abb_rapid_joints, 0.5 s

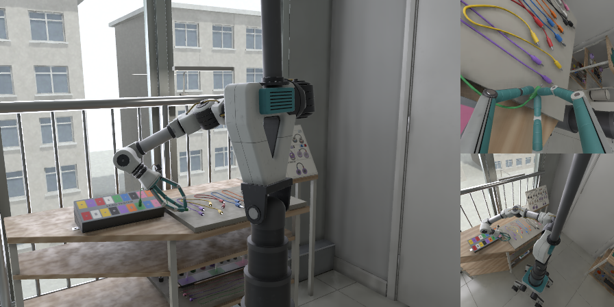R joints 86 2 -121 49 -74 109 60, 469 -85 53, -51 -52 -69, -86 36 36, 7, tips 0 -14 199, 5 4 198, -8 6 199. Torso joints 344. Base. Camera -628 870 533, 65 -74 -18, -75 -66 -1
MoveAbsJ [85.9,1.6,-120.9,49.3,-74.2,108.9,60.2], vmax, fine, tool0;
g_MoveTo 7.5;
Set_thumb [0.0,-13.7,199.4];
Set_index [5.4,3.7,198.2];
Set_middle [-8.5,5.6,199.3];
Set_torso [344.4];
Set_base [0.0,0.0,0.0];

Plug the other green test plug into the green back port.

MoveAbsJ [88.2,-4.3,-123.3,57.6,-81.8,106.3,52.0], vmax, fine, tool0;
g_MoveTo 0.0;
Set_thumb [0.0,-9.6,198.2];
Set_index [4.9,3.3,198.1];
Set_middle [-5.2,0.2,197.4];
Set_base [0.0,-0.1,0.0];
